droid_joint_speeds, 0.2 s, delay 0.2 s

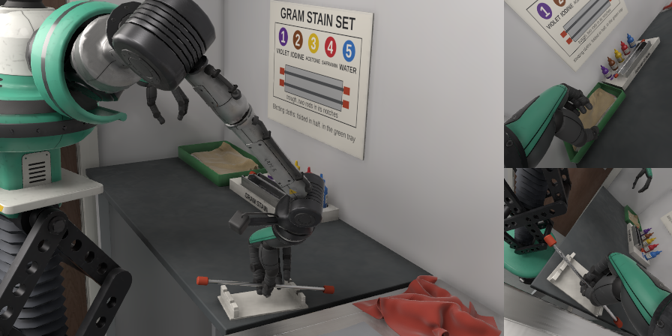R joints 53 119 -100 114 146 -46 -117, 171 -446 890, 1 1 -100, 38 93 1, 0, tips 16 40 123, 22 50 126, 4 52 124, -12 48 121, -28 49 110. L joints 23 39 -8 105 68 -71 -27, 517 211 1016, 16 -18 -97, -67 70 -24, 34, tips 15 -23 124, 21 -72 125, 4 -72 125, -13 -72 122, -27 -74 109. Torso joints 335. Base. Camera -574 -1107 1422, 70 65 -31, 69 -73 1

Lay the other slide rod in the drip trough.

[-0.01, 0.09, 0.09, 0.06, -0.02, -0.07, 0.06, 1.00, 0.000, 0.000, 0.000, 0.000, 0.000, 0.000, 0.000, 0.000, 0.000, 0.000, 0.000, 0.000, 0.000, 0.000, 0.000, 0.00, 0.00, 0.00, 0.00, 0.00, 0.00, 0.00, 0.65, 0.000, 0.000, 0.000, 0.000, 0.000, 0.000, 0.000, 0.000, 0.000, 0.000, 0.000, 0.000, 0.000, 0.000, 0.000, 0.000, 0.000, 0.000, 0.00]
